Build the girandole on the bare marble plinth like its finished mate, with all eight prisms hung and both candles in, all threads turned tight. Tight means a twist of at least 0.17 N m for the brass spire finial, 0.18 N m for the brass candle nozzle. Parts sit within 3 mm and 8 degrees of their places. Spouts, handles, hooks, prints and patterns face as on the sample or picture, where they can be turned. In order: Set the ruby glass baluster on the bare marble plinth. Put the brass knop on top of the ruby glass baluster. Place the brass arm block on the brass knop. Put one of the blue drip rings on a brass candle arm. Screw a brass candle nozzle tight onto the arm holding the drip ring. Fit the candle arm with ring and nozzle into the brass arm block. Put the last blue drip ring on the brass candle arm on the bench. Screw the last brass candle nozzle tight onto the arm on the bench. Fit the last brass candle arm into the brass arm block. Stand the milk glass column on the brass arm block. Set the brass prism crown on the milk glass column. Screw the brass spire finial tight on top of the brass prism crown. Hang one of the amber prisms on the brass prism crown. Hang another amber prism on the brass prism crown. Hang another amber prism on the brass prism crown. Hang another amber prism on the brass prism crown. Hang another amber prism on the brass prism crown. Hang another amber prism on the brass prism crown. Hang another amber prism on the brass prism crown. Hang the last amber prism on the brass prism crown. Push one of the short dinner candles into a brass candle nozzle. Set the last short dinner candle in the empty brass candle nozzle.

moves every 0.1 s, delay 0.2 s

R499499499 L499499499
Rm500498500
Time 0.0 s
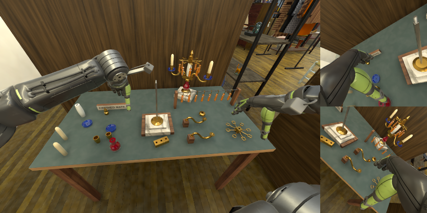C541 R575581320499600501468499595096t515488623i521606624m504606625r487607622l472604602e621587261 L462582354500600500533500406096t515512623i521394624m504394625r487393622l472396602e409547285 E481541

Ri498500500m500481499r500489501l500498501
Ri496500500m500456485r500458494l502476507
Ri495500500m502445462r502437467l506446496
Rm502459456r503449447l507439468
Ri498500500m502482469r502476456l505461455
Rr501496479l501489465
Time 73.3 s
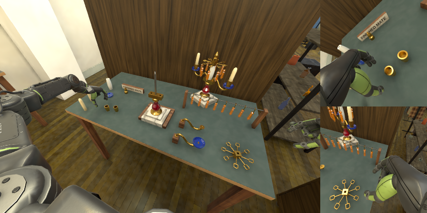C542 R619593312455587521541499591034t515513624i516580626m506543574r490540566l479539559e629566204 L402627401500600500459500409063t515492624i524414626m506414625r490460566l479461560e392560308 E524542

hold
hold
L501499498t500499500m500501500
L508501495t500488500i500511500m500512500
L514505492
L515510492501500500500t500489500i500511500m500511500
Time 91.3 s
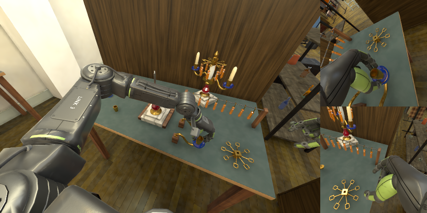C542 R618593311455587521541499591034t515513624i516580626m506543574r490540566l479539559e629566204 L543621328493600503401493486033t515477624i524429625m506429625r490461565l479461559e450548334 E524542

L498501500503458498500
L499498500504451498500e530507498
L500498499504447498500
L500498499503446499500
L499499500503445499500e550510489
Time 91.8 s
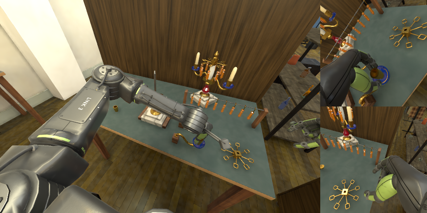C542 R618593311455587521541499591034t515513624i516580626m506543574r490540566l479539559e629566204 L544621328495600503443499418033t515477624i524429625m506429625r490460566l478461560e462552333 E524542

L499499500504445499500
L499499499504445499500e548507482
L498500498503445499500e543500481
L499499499503453499500
L499499498502464499500
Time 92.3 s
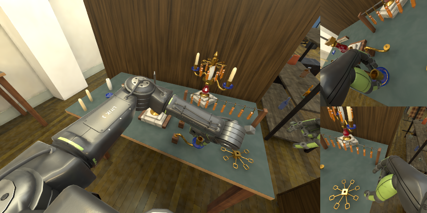C542 R618593312455587521541499591034t515513624i516580626m506543574r490540566l479539559e628567204 L543622328495600503540505409033t515477624i524429625m506429625r490460566l478461560e485557325 E524542

L498499499501479500500
L498499500500492500500
hold
L499499499
hold
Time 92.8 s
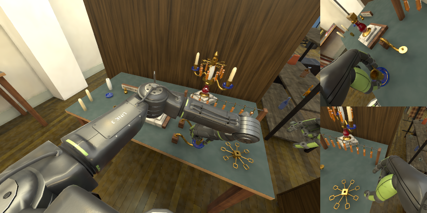C542 R618593312455587521541499591034t515513624i516580626m506543574r490540566l479539559e628567204 L543621328494600503570506429033t515477624i524429625m506429625r490460566l478461560e491560322 E524542

hold
L499499500500501500500t500495500i500505500m500505500
L498499500500504500500
L498499500499514500500t500495500i500505500m500505500
L498499500498526501500t500500499i500505500m500505500e486498508
L498499500498539501500t500501500i500505500m500505500
L498500500497549501500i500503500m500501500
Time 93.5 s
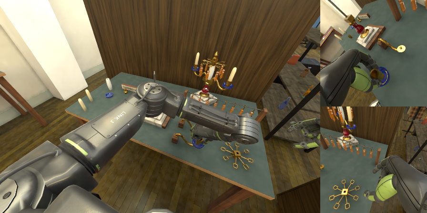C542 R618593312455587521541499591034t515513624i516580626m506543574r490540566l479539559e628567204 L543621328494600503553506415024t515474625i524435626m506435625r490460566l478461560e488560324 E524542

L499499500497554501500t500492499i499502499m500501499
L499499499496555501500t501484496i499503498m500503498r500500497l501500497
L499499499496555502500t501480495i499506498m500506497e456487512
L499499500497554502500t500484495i499508497m500507497r500500497
L499499500497552501500t500485496i499509498r500500497l501499497e458491506
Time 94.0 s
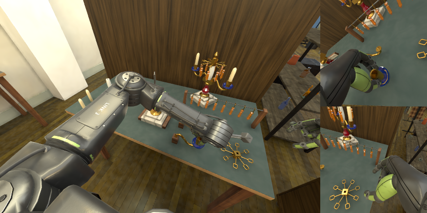C542 R618594312455587521541499591034t515513624i516580626m506543574r490540566l479539559e628567204 L543622328494600503468500405021t516472624i524436625m506437625r490460564l479461558e467553332 E524542

L499499500496550500500
L499499500496544501500r500500497
L499499501497537501500r500500497l500500498e487491500
L499499501497533500500
L499499501497532500500r500499497l500500498
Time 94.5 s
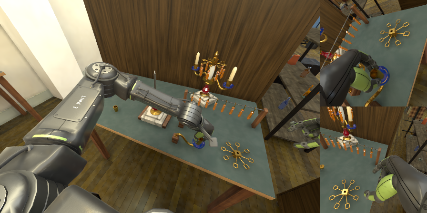C542 R618593311455587521541499591034t515513624i516580626m506543574r490540566l479539559e629566204 L544621328493600503406495467020t516472624i524436626m506437625r490460560l479460554e452548334 E524542

L499499501498532501500
L500499501498532501500e502526502
L500499500497534501500t499485496r499499499l500499499e504541500
L499499500497539501500e516544498
L499499499497545501500
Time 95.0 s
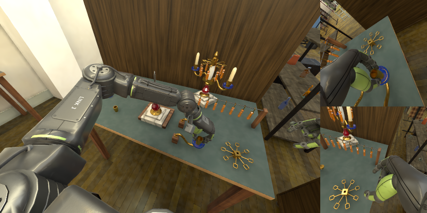C542 R618594312455587521541499591034t515513624i516580626m506543574r490540566l479539559e628566204 L544622328494600503404493527020t516472624i524436626m506437625r491459557l479460552e451559334 E524542

L499499499497550501500r500498499l500499499
L499499499497553501500
L499499499497547501500
L499499499498536501500e540495489
L499498499499522501500
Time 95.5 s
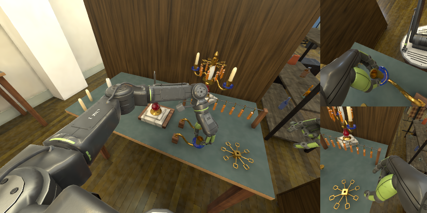C542 R618593311455587521541499591034t515513624i516580626m506543574r490540566l479539559e628566203 L544622328494600502460496592020t515472624i524436626m506437625r490457556l478458551e471568330 E524542

hold
hold
hold
L499499500501499500500t500491498i499505499m500504499
L499499500501496499500t500498500i500501500m500501500
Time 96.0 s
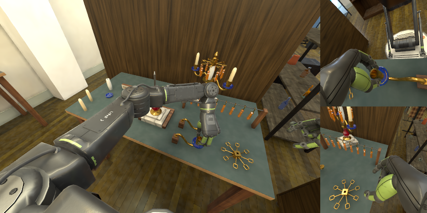C542 R618593311455587521541499591034t515513624i516580626m506543574r490540566l479539559e628566203 L544622328494600502486497599020t515472624i524436626m506437625r490457556l478458551e478566328 E524542

L499499500502486499500t500502500i500498500m500498500
L498499500502474499500t500503500i500496500m500496500e474499509
L498499500502461499500t500505500i500493500m500494500r500501501l500501501
L498499500503451499500i499495500r500501502
L498498500503451498500t500501500r500502506l500501504e456491507
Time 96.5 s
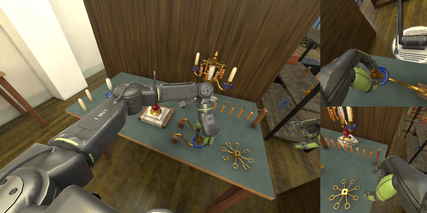C542 R618593311455587521541499591034t515513624i516580626m506543574r490540566l479539559e628566203 L544622328493600503450494587028t515476625i525432626m506433625r490457556l478458551e466566331 E524542

L498498500503454498500i499500500r500501504l501503505e466479505
L499499499503458498500l501501506
L499500499502463498500r500502503
L499499499501467498500r500502503l500499503e494478500
L499499499501468499500r500501503l500500502
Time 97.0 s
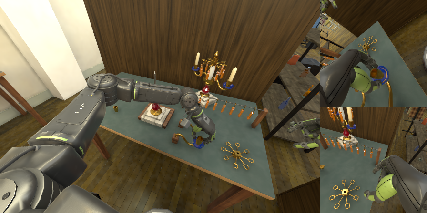C542 R618593311455587521541499591034t515513624i516580626m506543574r490540566l479539559e628566204 L544621328494600503401493516032t515477625i523429626m506430625r490460562l479461558e450557334 E524542

L498499499502467499500r500500502
L498499499502466499500e506493500
L499499500502464499500r500499501
L500499500503458499500r500499501
L499500500503452498500r500499501e529507498
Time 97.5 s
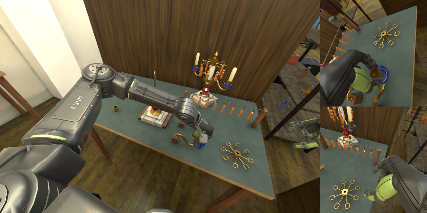C542 R618594312455587522541499591034t515513624i516580626m506543574r490540566l479539559e628567204 L544622328494600503408495461032t515477625i523429626m506430625r490461565l478461559e452552334 E524542

L500498500504448498500
L499498499504445499500
L499497499504445498500e549510489
L499499499503445498500
L499499499503445499500e548507482
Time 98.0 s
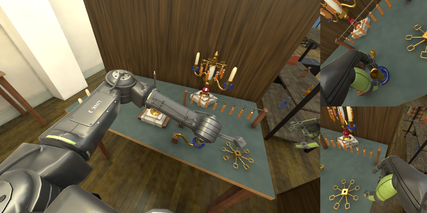C542 R618593312455587521541499591034t515513624i516580626m506543574r490540566l479539559e628566204 L543621328495600503480502402032t515477625i523429626m506430625r490460566l478461559e472555331 E524542

L499500499503445500500e545501480
L499498499503453499500
L498499498502464499500
L498499499501478500500
hold
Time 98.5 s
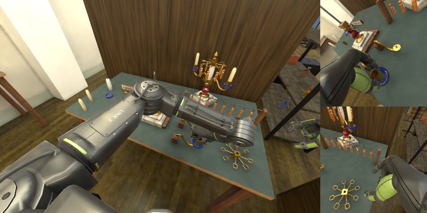C542 R618594312455587521541499591034t515513624i516580626m506543574r490540566l479539559e628567204 L543622328494600503564506424032t515477625i523429626m506430625r490460566l478461559e490561323 E524542

hold
L499499500500501500500t500496500i500505500m500504500
L499499500500504500500t500494500i500507500m500505500
L498499500499514500500i500507500m500505500
L498500500498526500500t500499500i500507500m500505500e485497509
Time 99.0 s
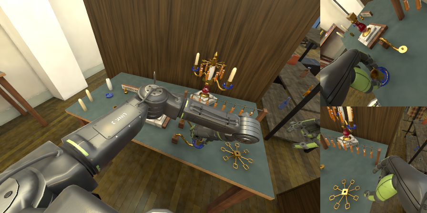C542 R618594312455587521541499591034t515513624i516580626m506543574r490540566l479539559e628567204 L543622328494600503568507427026t515474625i523433626m506433625r490460566l478461559e491561322 E524542

L498500500498539501500i500502499m500505500
L498499500497550501500t500497499i500503499m500501500
L498498500496554501500t500489497i500505498m500501498r500500499l501500499
L498499500497554502500t500483496i499508498m500504498r500500497l501500497e457485515
L499500500497554502500t500481495i498509497m500506497
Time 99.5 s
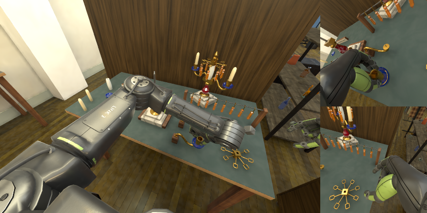C542 R618593312455587521541499591034t515513624i516580626m506543574r490540566l479539559e628566204 L543621328494600503489502401022t516473625i524437626m506436625r490460565l479461559e476556329 E524542

L499499500496555501500i498510497r500500497e455489509
L498499500496553501500r500500497l500500498
L498499500497550501500l500500498
L499500501497543501500r500500497l501499498e477492501
L499499501497536500500r500500497l501499498
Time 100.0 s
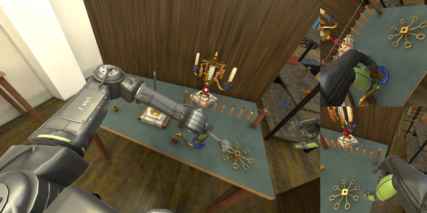C542 R618593312455587521541499591034t515513624i516580626m506543574r490540566l479539559e628567204 L544622328493600503415496447020t516472624i524437626m506436625r490460561l479461555e455551334 E524542

L499499501497533500500
L499499502497532501500m499507498r500499498l500500498
L499499502498531501500
L499499501498531501500e501525502
L500499501497533501500t501484495i498511497m500507497r499499499l500499499e504538501
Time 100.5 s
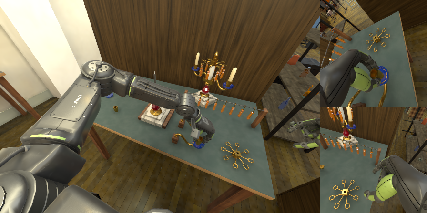C542 R618593312455587521541499591034t515513624i516580626m506543574r490540566l479539559e628567204 L544622328494600504401493509020t515472624i524437626m506436625r491459558l479460552e451549334 E524542

Re500501500 L500499500496538501500e513544498
L499500498497543501500
L499498500497547501500r500499499l500499499
L499500499497552502500
L499499499497548501500
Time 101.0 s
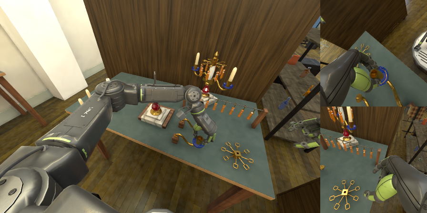C542 R618593311455587521541499591034t515513624i516580626m506543574r490540566l479539559e629566203 L544622328494600503433494574020t515472624i524437626m506436625r490458557l479459551e461566332 E524542

L499499499498538501500
L499498499499524500500
L499498499500511500500
hold
hold
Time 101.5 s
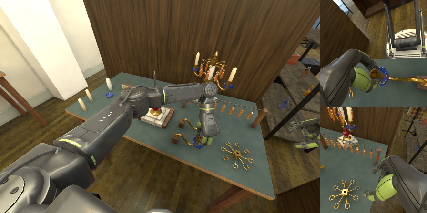C542 R618593311455587521541499591034t515513624i516580626m506543574r490540566l479539559e628566203 L544622328494600502486497599020t515472624i524437626m506437625r490458556l478458551e477568328 E524542

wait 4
L499498499
hold
hold
L499498499500499500500t502488497i498508498m500504499
L499498499500496500500t500497499i499502499m500501499
L499498499501486499500t500501500i500499500m500499500
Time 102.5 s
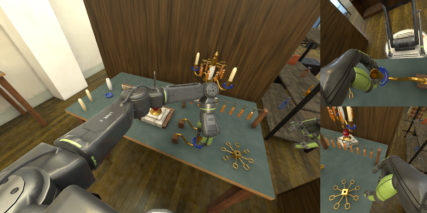C542 R618593311455587521541499591034t515513624i516580626m506543574r490540566l479539559e628566203 L544622328494600502485497599020t515472624i524437626m506437625r490458556l478458551e477567328 E524542

L499499500502474499500t500503500i500496500m500497500e475498509
L498499500503460499500t500504500i500493500m500494500
L498499500503451499500t500505500i500492499m500494500r500502503l500501501
L498499500503450498500t500502500i500495499r500502506l501502505e457493507
L498499500503452498500t500499500i500499500l500502504e465482505
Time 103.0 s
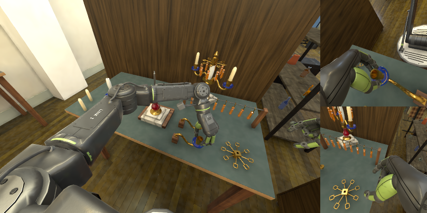C542 R618593311455587521541499591034t515513624i516580626m506543574r490540566l479539559e628566203 L544621328493600503435493575032t515477624i524430626m506431625r490458557l478458551e461566332 E524542

L499499500503456498500l500502506
L499499499502461498500t500499500r500500502l500501504
L499499499502463498500r500500502l501500504e490494500
L498499499502463499500r500500502l501500502
L498499500502462499500r500500502
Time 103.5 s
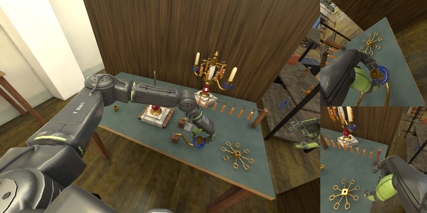C542 R618594311455587521541499591034t515513624i516580626m506543574r490540566l479539559e628566204 L544622328494600503400493506032t515477624i524429626m506429625r490460563l478461558e448559334 E524542

L499499500502462498500r500500502
L500499499503458498500
L499499500503452499500
L500498500503447498500e538507497
L500499500504446498500
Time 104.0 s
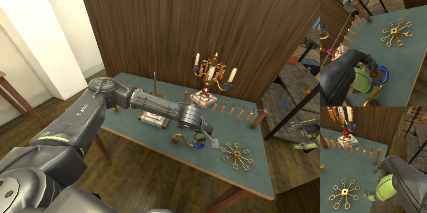C542 R618594311455587521541499591034t515513624i516580626m506543574r490540566l479539559e629566203 L543623328494600502425497434032t515477624i524429626m506429625r490460566l479461560e455563333 E524542

L499499500504445499500
L499498499503445499500e550506486
L498499498503445500500e551489484
L498499499503445500500e549478482
L499498499503451499500e541484482
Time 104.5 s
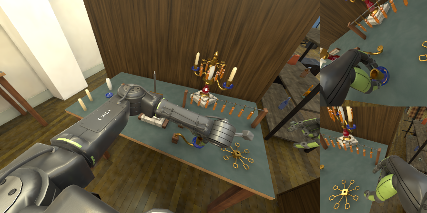C542 R618593312455587521541499591034t515513624i516580626m506543574r490540566l479539559e628566204 L543621328495600503516503401032t515477624i524429626m506429625r490460566l479461560e479564328 E524542

L499498499503461499500e529496485
L498499500502475500500
L498499500
hold
L499499499
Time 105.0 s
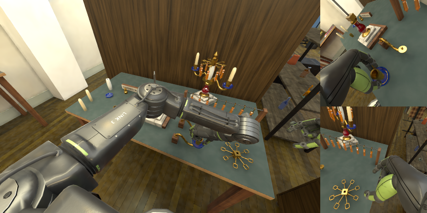C542 R618593312455587521541499591034t515513624i516580626m506543574r490540566l479539559e628566204 L543621328494600503570507428032t515477624i524429626m506429625r490460566l479461560e491561322 E524542

Lt500499500i500503500
Lt500495500i500506500m500504501
L499500500500501500500i500506500
L498500500499509500500t500495500i500507500m500505500
L498499500498521500500t500501500i500507500m500506500
L498499500498534501500i499501500m500506500e480497511
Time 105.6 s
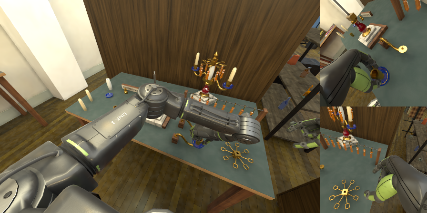C542 R618593312455587521541499591034t515513624i516580626m506543574r490540566l479539559e628566204 L543622328494600503568507427025t515473625i524434626m506433626r490460566l479461560e490560323 E524542

L498499500497546501500i499500499m500505500
L499499500497553501500t500493499i499505499m500501499
L499499500497555501500t501487497i499509498m500502498r500500498l500500498e460482515
L499499499496554502500t501482495i499512497m500504497r500500497
L499499499496554502500t501482495m500506497l501500497e456488510
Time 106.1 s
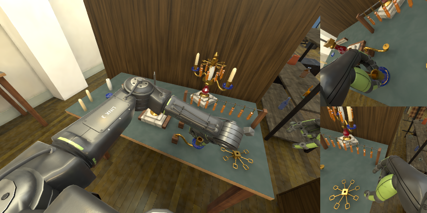C542 R618594312455587521541499591034t515513624i516580626m506543574r490540566l479539559e628567204 L543622328494600503496503400022t515475625i524437626m506438625r490460566l479461560e474555330 E524542

L499499500496553501500i498512496r500500497
L499499500496552501500r500500497l501499497e462492504
L498499500497547501500
L498499501497539500500r500500497l500500498
L499499501497533500500l500500498e491494500
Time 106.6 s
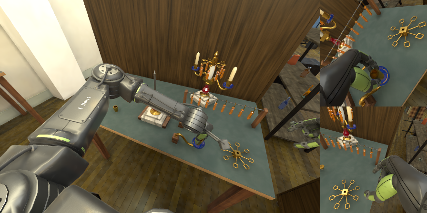C542 R618592311455587521541499591034t515513624i516580626m506543574r490540566l479539559e629566204 L544621328493600503414496449020t515473624i525437626m506438625r490460561l479460555e453549334 E524542

L499499501497532501500r500499497l500500498
L499499502498531501500
L499500501498531501500m500505498l500499498
Re500501500 L499499501497532501500e503533501
L499499500497535501500r499499499e507547499
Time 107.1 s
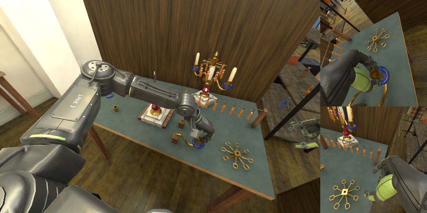C542 R618593312455587521541499591034t515513624i516580626m506543574r490540566l479539559e628566204 L544622328494600504401494510020t515473624i525437626m506438625r491459557l479460553e451550334 E524542

L499499500497541501500e521542497
L499500500497546501500r499499499l500499499
L499500499497551502500
L499498499497550502500
L498499498497542501500
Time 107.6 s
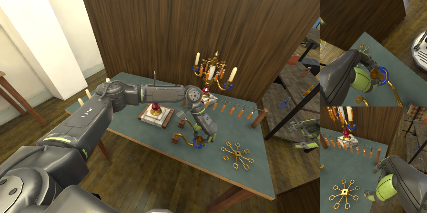C542 R618593311455587521541499591034t515513624i516580626m506543574r490540566l479539559e628566203 L544621328494600503435494576020t515472624i525437626m506437625r490458556l478459551e464567332 E524542

L498499499498531500500
L498499499500516500500
hold
hold
hold
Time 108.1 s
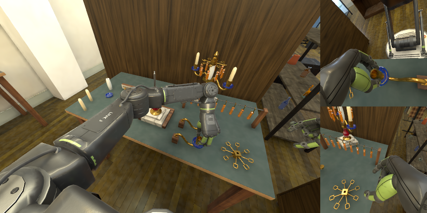C542 R618593311455587521541499591034t515513624i516580626m506543574r490540566l479539559e628566204 L544621328494600502486497599020t515472624i525437626m506438625r490458556l478458551e477568328 E524542

L499499500500500500500
hold
L498499500
hold
hold
L498499500500499500500t502490498i498508498m500504499r500499500
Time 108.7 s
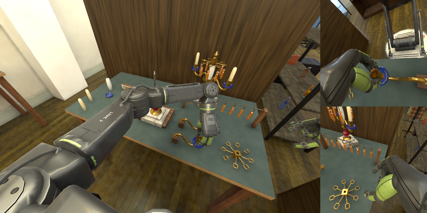C542 R618593311455587521541499591034t515513624i516580626m506543574r490540566l479539559e628566204 L544621328494600502486497599020t514472624i525437626m506437625r490458556l478458551e477568328 E524542

L498499500500496500500t500498500i500502500m500501500r500499500e497497501
L498499500501486500500t500502500i500498500m500499500r500501500e488496505
L498499500502474499500t500503500i500496500m500496500r500501500
L498500500503461499500t501505499i500492499m500494499r500501501l500500501
L499499500503451498500t501505500i499492499m500494500r500501504l501503503
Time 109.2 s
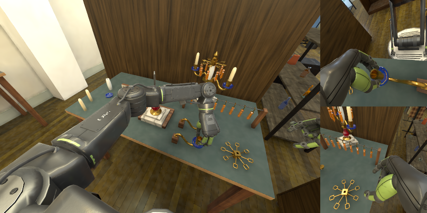C542 R618593312455587521541499591034t515513624i516580626m506543574r490540566l479539559e628566204 L543622328494600503465495594025t514475624i525435626m506435625r490458556l478458551e470567330 E524542

L499498500503449498500t501501500i499496499l501502505e455492507
L499498499503452498500r500501507l500501503e464481505
L499499499503457498500i500501500l500500502
L499499499502461498500i500501500r500500504l500499503
L498499499501463498500r500500502l500500503e490493500
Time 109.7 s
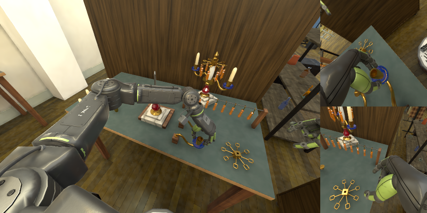C542 R618593311455587521541499591034t515513624i516580626m506543574r490540566l479539559e629566203 L544622328493600504406493533033t515477624i524429625m506429625r490460563l478460555e451561334 E524542

Re500502501 L498499499502463499500r500500502
L499499500502462499500l500500502
L499500499502462499500l501500501
L500496500503458498500l501500501
L499499500504452498500
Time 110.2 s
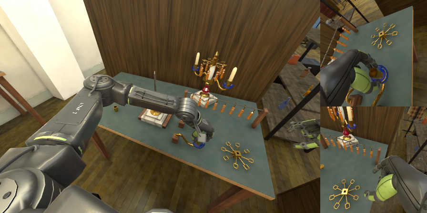C542 R618593311455587521541499591034t515513624i516580626m506543574r490540566l479539559e629566204 L543622328493600502407495464033t515477624i524429625m506429625r490460566l478460559e449560334 E524542

L500499500504447498500l500501501e540509496
L500499500503445498500
L499499500503445499500e549511489
L498499499503445499500e550506486
L498499498503445500500e551490484
